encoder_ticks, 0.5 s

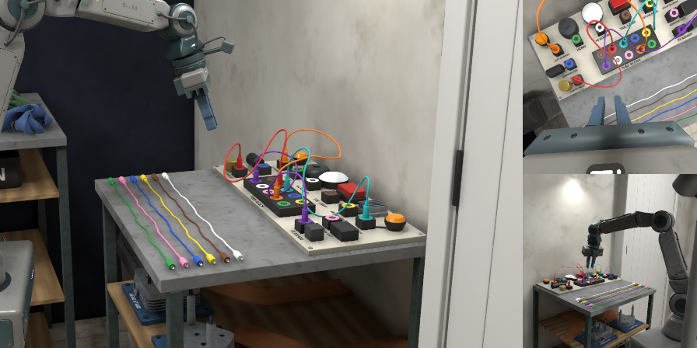R joints -30 14 -3 92 -13 60 42, 553 202 162, 31 -7 -95, -18 -98 1, 18. Torso joints 371. Base. Camera 315 -1588 606, 18 94 -29, 98 -19 2
1710,2208,2014,3090,1901,2735,2529,18,371,0,0,2048

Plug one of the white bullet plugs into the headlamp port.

1934,2310,2052,2959,1996,3023,1804,18,371,0,0,2048
